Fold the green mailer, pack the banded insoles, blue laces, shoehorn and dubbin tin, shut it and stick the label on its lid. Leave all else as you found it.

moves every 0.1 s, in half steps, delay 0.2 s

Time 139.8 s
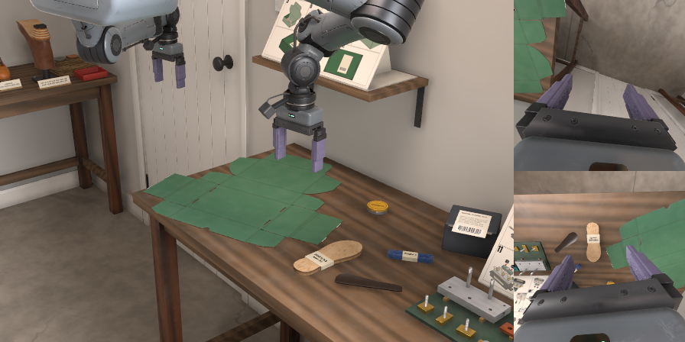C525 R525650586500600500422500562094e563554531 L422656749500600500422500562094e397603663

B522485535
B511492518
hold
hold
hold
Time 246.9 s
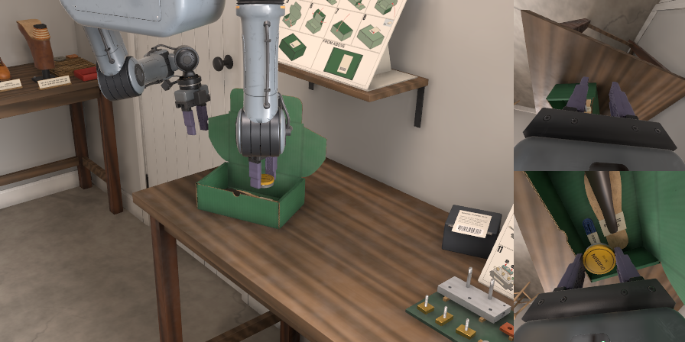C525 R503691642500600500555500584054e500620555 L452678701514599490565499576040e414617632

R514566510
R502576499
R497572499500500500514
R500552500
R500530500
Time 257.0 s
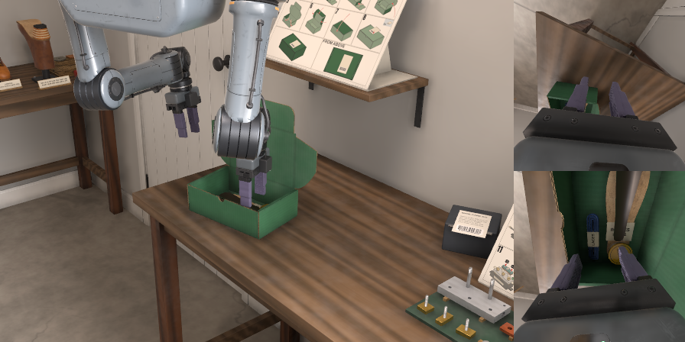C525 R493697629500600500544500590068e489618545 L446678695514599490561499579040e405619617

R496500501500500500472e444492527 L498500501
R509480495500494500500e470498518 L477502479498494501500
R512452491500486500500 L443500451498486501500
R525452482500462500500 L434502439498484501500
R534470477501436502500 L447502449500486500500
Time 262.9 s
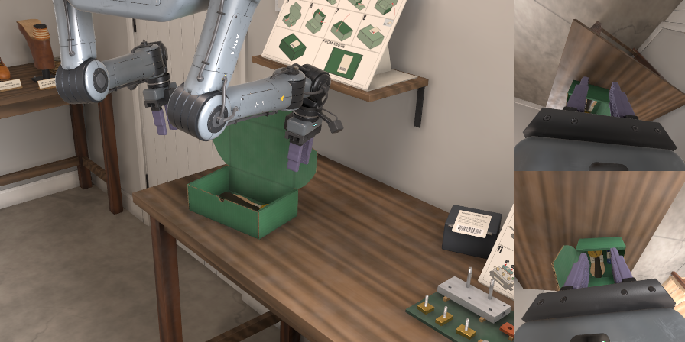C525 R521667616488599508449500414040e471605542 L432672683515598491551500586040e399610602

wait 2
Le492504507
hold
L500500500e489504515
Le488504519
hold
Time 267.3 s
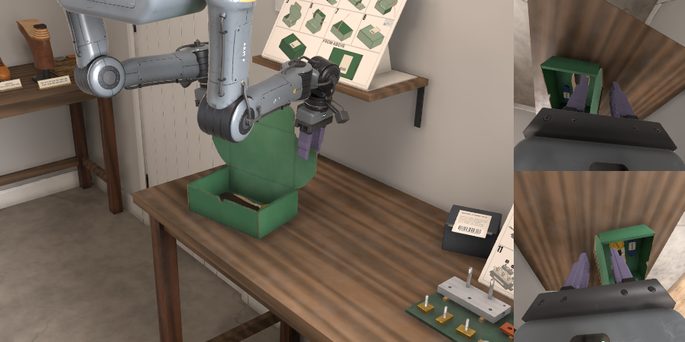C525 R527667635489599509437500422040e483612556 L469672682511599491563500578040e404612623

hold
hold
hold
hold
hold
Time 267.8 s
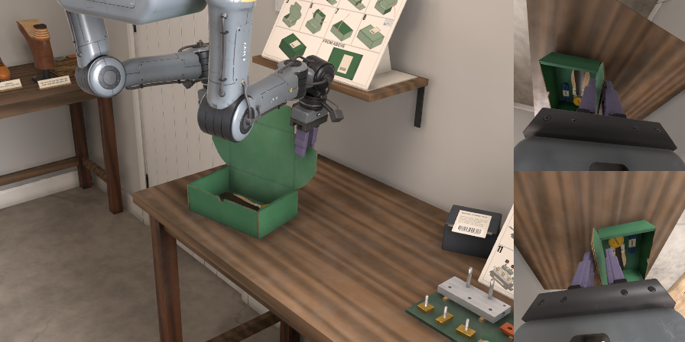C525 R526667636489599509437500422010e483612557 L470672681511599492562500578007e404612623

hold
hold
hold
hold
R503498501
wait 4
L500500500
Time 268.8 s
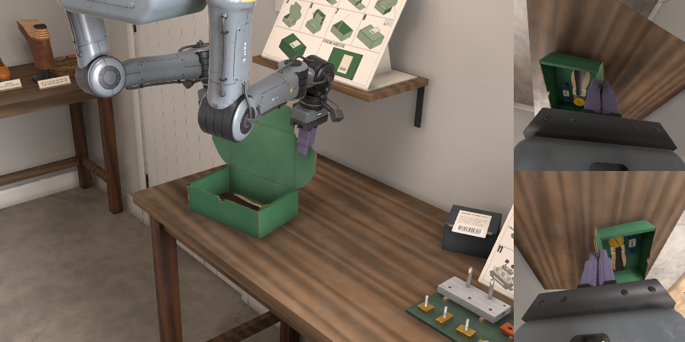C525 R526667636489599509437500422006e483612557 L470672681511599491562500578006e404612623

Le495500493
hold
Le491500488
hold
hold
Le496500491
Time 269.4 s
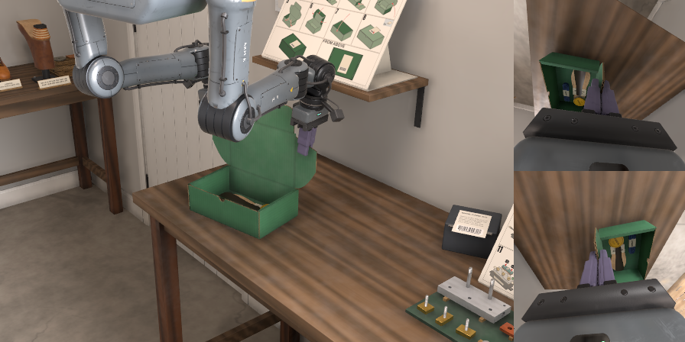C525 R526667636489599509437500422006e483612557 L470672681511599491562500578006e403612621

hold
hold
hold
hold
hold
Re491500499
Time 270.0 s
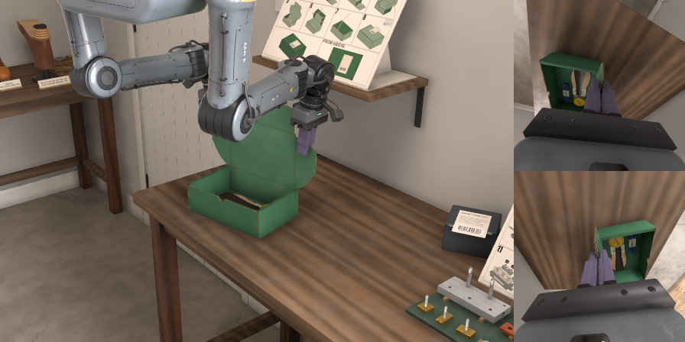C525 R526667636489599509437500422006e483612557 L470671681511599492562500578006e403612620

R499500498
R495500493502518499500 L495500493501484497500
R489500489505538496500 L491500486503462497500
R480502482509556495500 L487502477505442492500e457498460
R475504479513570495500 L486504473508430488500e442496453
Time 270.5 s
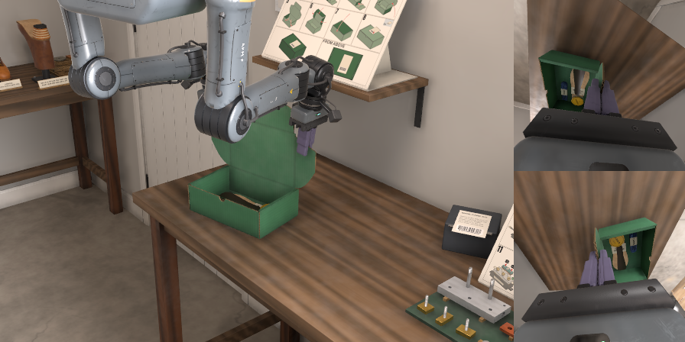C525 R525667635492599512427502432006e480612553 L469671680513599495551498586006e400612617

R469506480516578496500e455490438 L485504467507422485500e438492455
R467506480518582497500 L489506466506418483500e443488455
R467508485521582499500 L496508465507418478500e459484449
R468510489523580500500e425476477 L498510467506418476500e483482438
R467510491525578503500e439476474 L501510468503422475500
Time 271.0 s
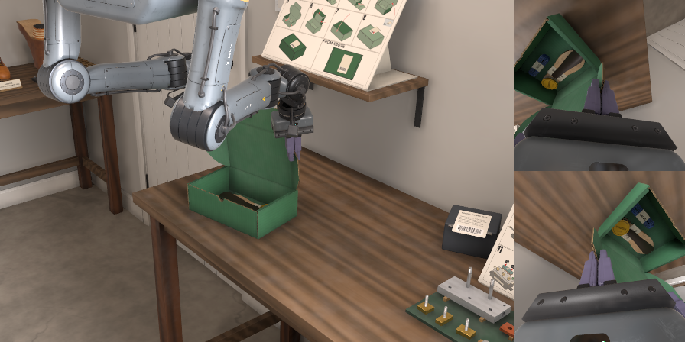C525 R518668630511596527401511499006e467609539 L466673672524596516480489597006e385610605

R470510494526576505500e466482466 L503510469501424474500e507476433
R473512495526568505500e475484469 L505510473501432474500e488482462
R476512498527556503500e477484472 L503512480503444473500e478486476
R478518491528536496500e474478459 L497516482513464472500e467482474
R478524482530514484500 L490522480524484472500
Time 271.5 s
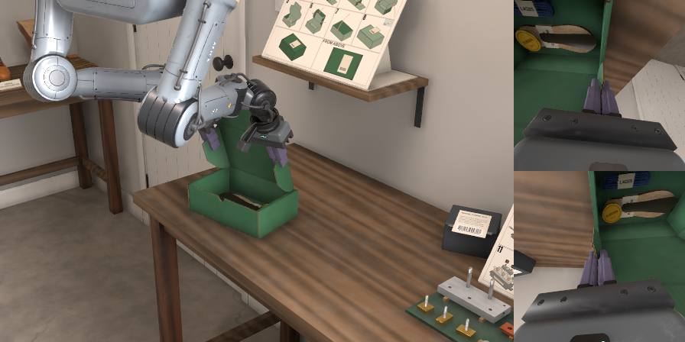C525 R510671628530588537422501563006e457604531 L466676664529588536423500563006e384604591

R477534472533502475500 L483530478532496471500
R477540472536498470500 L481534479538502471500
R480544475535496468500 L485536482541506472500
R483546478534494466500 L486538486541506474500
R488540485529494470500 L490534491537506478500
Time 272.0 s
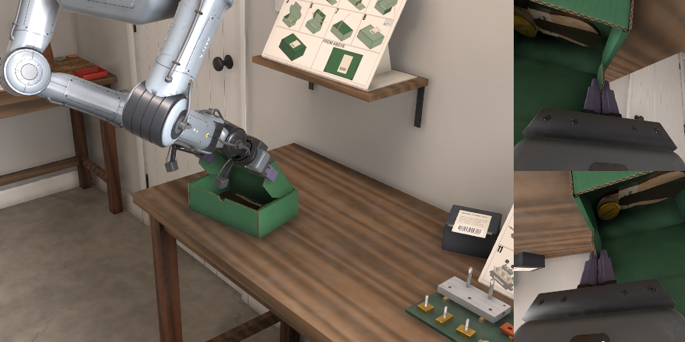C525 R505680622551562560425497566006e455598517 L462684659548562561420503560006e371600588

R492534490521494477500 L493526494530504482524
R496520495512496487500 L497514497517502489500
R499508496
R499504498500500500500 L500500500
hold
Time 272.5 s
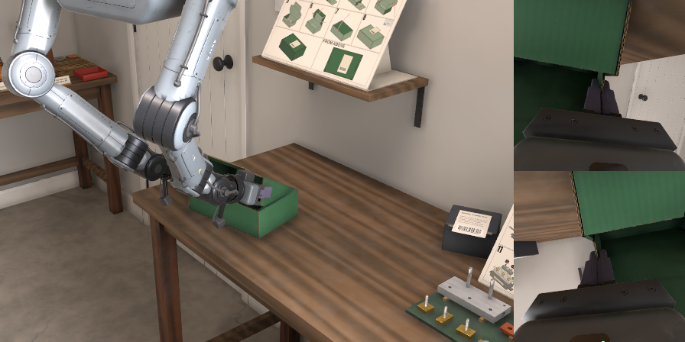C525 R503687619557540572422500563005e459601519 L461690657557540571422500563012e374603591

hold
L497498499502500499500
L478486474509500495500
L453472443515500488540
L439474452510502492540
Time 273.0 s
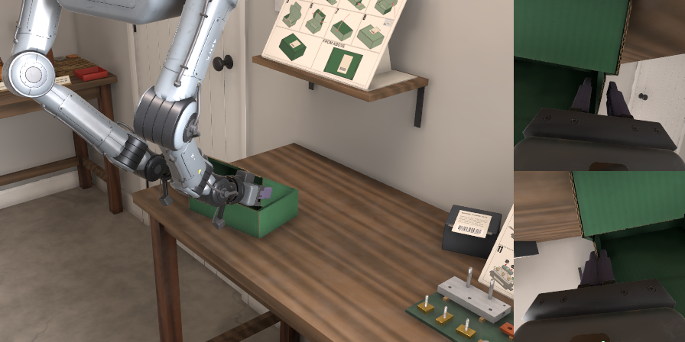C525 R503687619557539572422499563005e459601519 L459688655558537572422500563030e372602590

L443482489501504502540
R500502500498500501500 L443492536485512518540
L440500563470522533540
R499504503501500497500 L466502581462528540540
R498510501505500496500 L508504583457530544526
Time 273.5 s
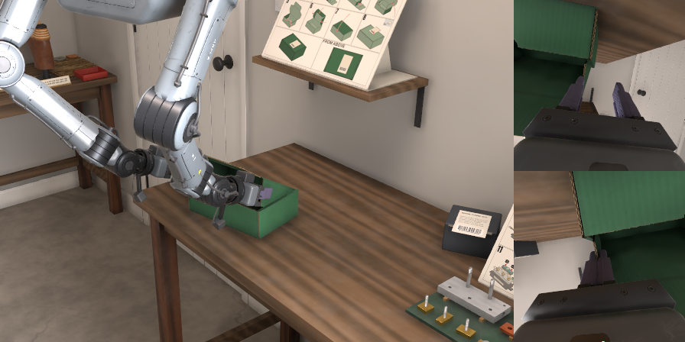C525 R503687619557539572422500563005e459601519 L443685656561548563429498570068e353595593

R500512500507500495500 L537504576456528542500
R502514499508500493500 L548506565458528535500e516538639
R499514498508500493500 L553508555456528531500e540538662
R500512500507502495500 L559512548457526529500e582540644
R502510499505502496500 L569516536458524524500
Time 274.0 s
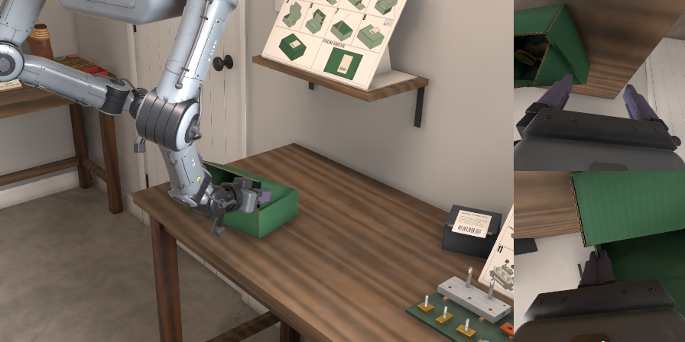C525 R502689619560530575422500562005e459603523 L451686675549585520450508586094e351602628

R501510497503500497500 L580516519458522520500e656540585
L586510491464518518500e654526562
L592508461470514516500e640512542
L599506439477510513500
L602504430482506509500
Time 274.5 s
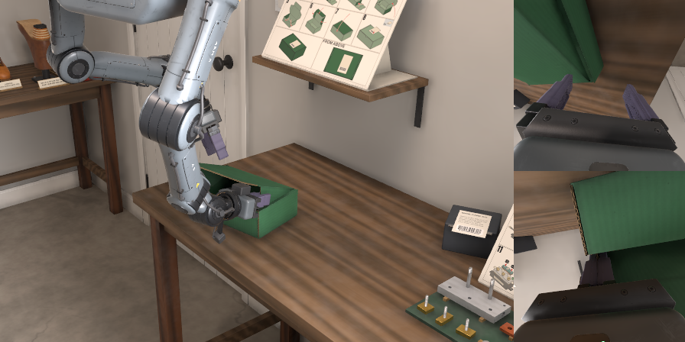C525 R502691619561525575422500563005e460604526 L472689678532593482463529588094e387610649

L594504431488504507500
L574510440494502507500
L546520451501502508500
L520524463503502507500
L506516481503500503500
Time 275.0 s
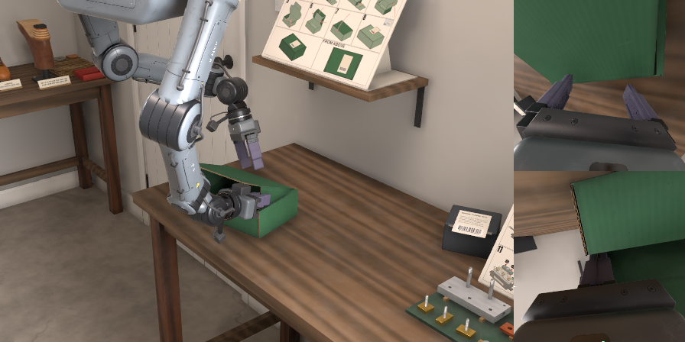C525 R502691619561525575422500563005e460604526 L494692661523593473464534587094e409609648

hold
hold
R500502500500500500519
hold
hold
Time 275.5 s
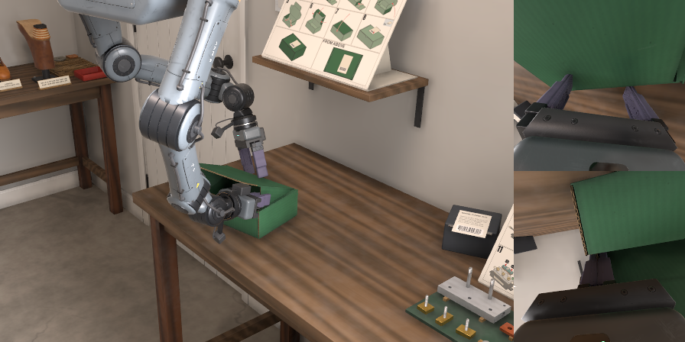C525 R502691619561525575422500563005e460604527 L495694659522594474463533587094e410609647

hold
hold
hold
hold
R483490478501500497500
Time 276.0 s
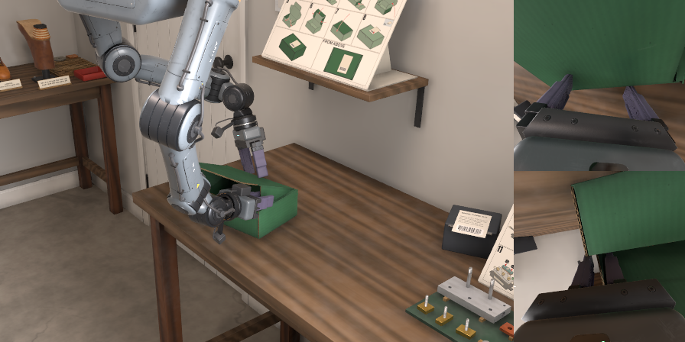C525 R502691619561525575422500563024e460604527 L495694659522594474463533587094e410609647

R460478451507500495500 L500502500501500502500
R433480429499500503500 L499502498501500504500
R414488425483500513476 L499504498503500503500
R398498444475494518500 L501506497507500506500
R388504476474488521500 L500508496508502510500
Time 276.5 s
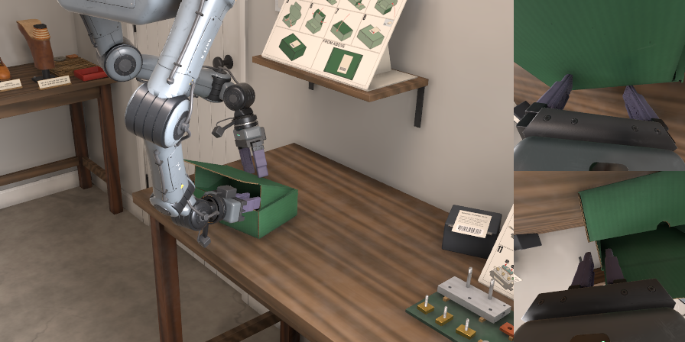C525 R489687605560530574422500563024e453596516 L495694659521594475463532587094e410609648

R393504512477482517500 L501510497511502513500
R400504542480478514500 L503512497515500516500
R426504553483480511500 L502514495515500518500
R456504555486484507500 L503512497515502516500
R480502537491490505500 L501510497511500511500
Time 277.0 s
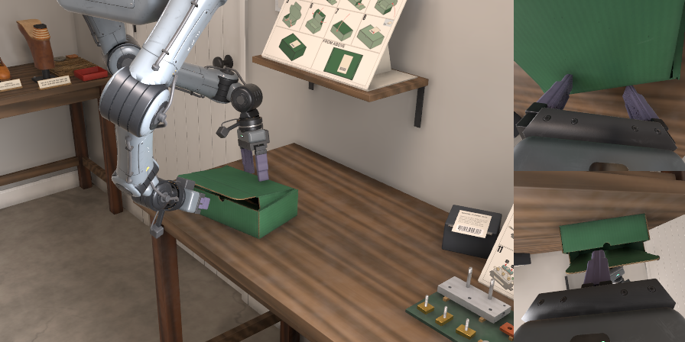C525 R462688609542554573413500549000e447591512 L495695658508598483461519590094e415607648

hold
hold
hold
hold
hold
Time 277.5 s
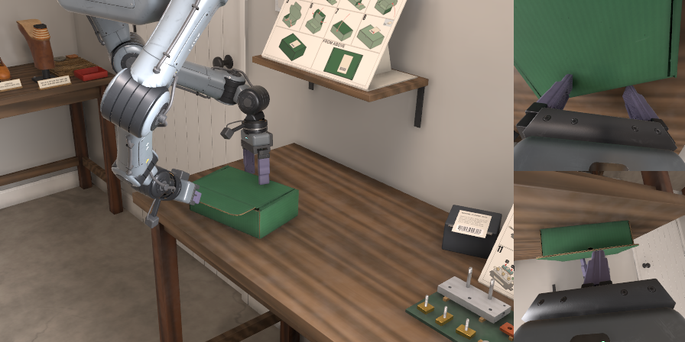C525 R459689614537557573411500546000e447592514 L495696658504599487461513591094e417607648

R501502497
hold
hold
hold
hold
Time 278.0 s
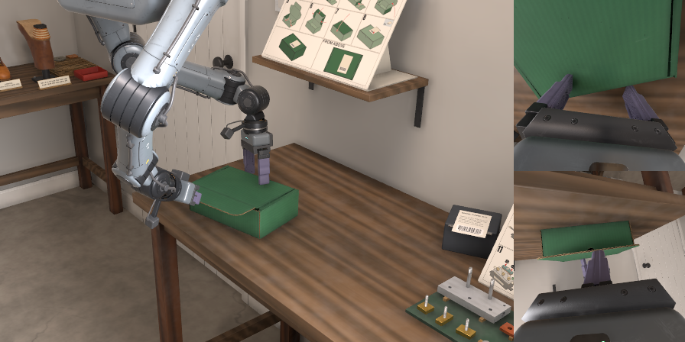C525 R459689614537557573411500546000e447592514 L495696658504599487461513591094e417607648

hold
hold
R506508504
R510518509
R510520509
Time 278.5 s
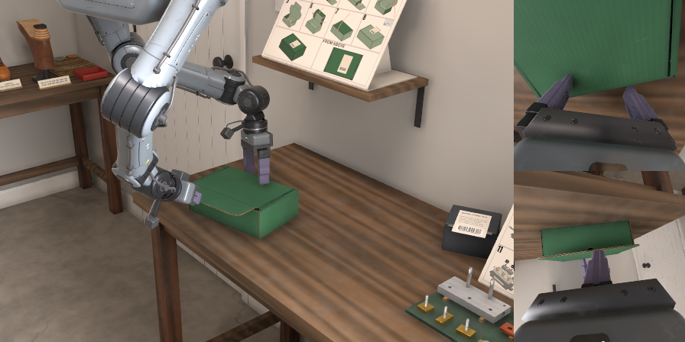C525 R459690614537557573411500546000e447593514 L495696658504599487461513591094e417607648

R507520506
R504522505
R507524506
R507524508 L500504500501500497500
R508524510 L499500498496500495500
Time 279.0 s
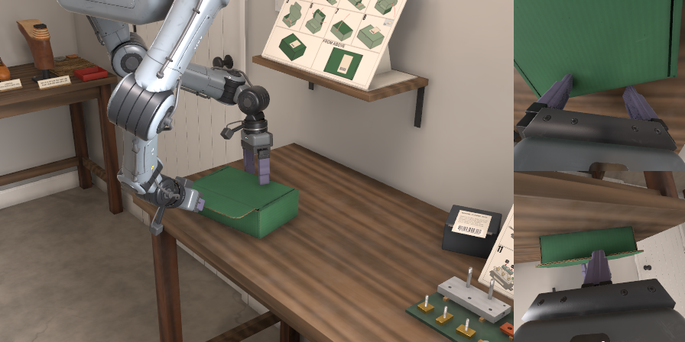C525 R461696616537558573411500546000e449596519 L495696658504599487461513591094e417607648

R509520512504498499500 L497494499485498484500
R510514515507498497500 L496488500477496472500
R517504523514500493500 L492486501473496467500
R526492535519500489500 L491486499474496469500
R537478548521500488500 L493490494478498476500
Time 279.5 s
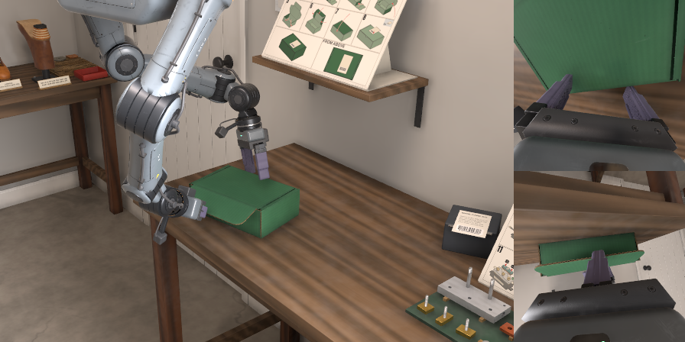C525 R463700617538553576411500545000e451599524 L495694660523594475464532587094e410609648

R543466557524502489500 L491496488482498485500
R539462552520500490500 L495498491486498492500
R531464544514500493500 L498498494492498495500
R527468537509500496500 L500500494496498500500
R521478528501500502500 L498504494500500504500
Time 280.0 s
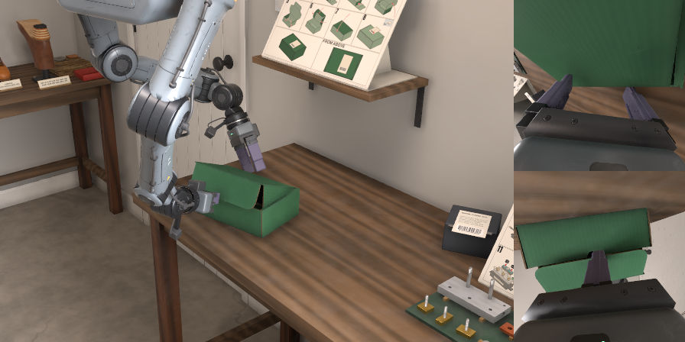C525 R471693628542536583411501545000e455602528 L494692660536586464469548582094e407609648

R514492514477500513500 L500506494506500511500
R505504502452500525500 L502508493510500515500
R498510494437498532500 L502508493510502515500
R496510495432498534500e492498512 L502508495509502512500
R497508497432500534500e518520536 L502508495508500510500
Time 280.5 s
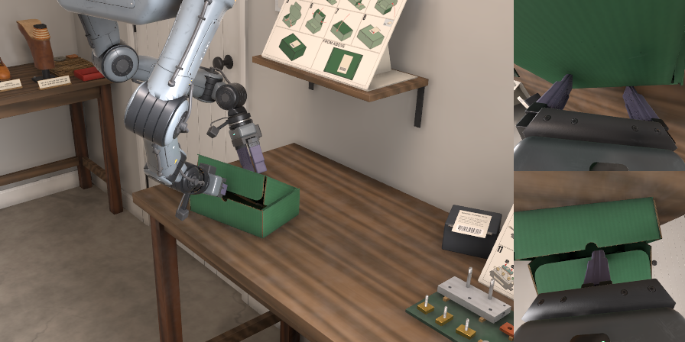C525 R474692631535565568411500545000e452600524 L495692659528591469466540585094e409609648

R497506497435500533500e529532560 L500508496508500510500
R497504499442500533500e538534573 L500508496507500508500
R496502500450500527500e550532571 L500510496507498508500
R492500495471500515500e542520538 L500508496505498509500
R487496483e521508499 L500506496505500507500
